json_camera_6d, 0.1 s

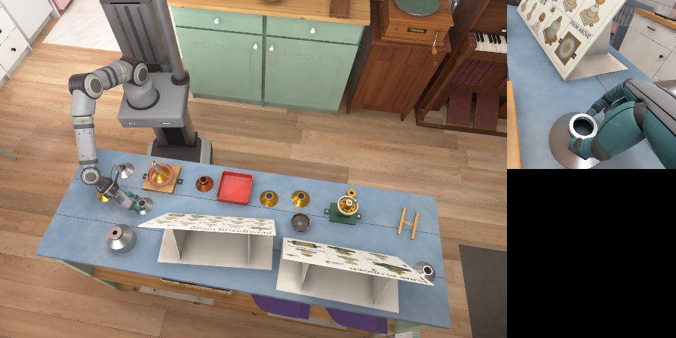R -445 137 1286, 41 24 88, 51 74 -44, 20, tips 13 16 104, 13 62 105, 5 37 55. Base. Camera 1203, -1 -51 -86
{"arm": {"position": [-0.445, 0.137, 1.286], "rotation": [0.755, -0.629, -0.187, 0.509, 0.741, -0.438], "gripper": 0.020, "thumb": [0.013, 0.016, 0.104], "index": [0.013, 0.062, 0.105], "middle": [0.005, 0.037, 0.055]}, "base": [0.000, 0.000, 0.000]}

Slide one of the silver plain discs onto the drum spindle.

{"arm": {"position": [-0.445, 0.127, 1.269], "rotation": [0.753, -0.632, -0.185, 0.513, 0.739, -0.436], "gripper": 0.005, "thumb": [0.013, 0.022, 0.103], "index": [0.013, 0.056, 0.104], "middle": [0.005, 0.038, 0.054]}, "base": [0.000, 0.000, 0.000]}
